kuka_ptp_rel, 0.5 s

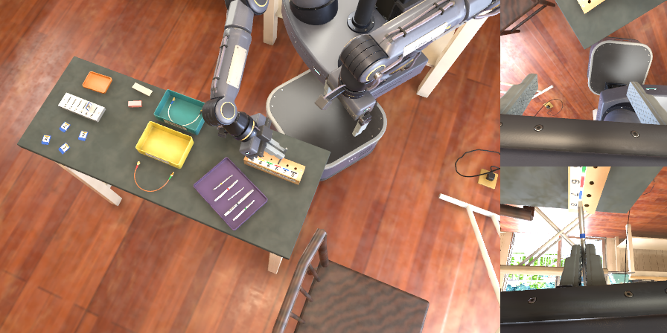R joints -29 80 20 36 10 80 79, 460 274 143, -48 55 -69, -69 -72 -8, 5. L joints 4 -10 2 103 -20 87 0, 316 316 313, 0 0 -100, 0 -100 0, 110. Torso joints 489. Camera 723 611 1227, -15 -30 -94, -86 51 -3

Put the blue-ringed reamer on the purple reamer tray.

R: PTP_REL {A1 -4.62, A2 1.74, A3 -5.96, A4 -11.03, A5 -9.58, A6 6.04, A7 -9.98}
R: GRIP(0.5)
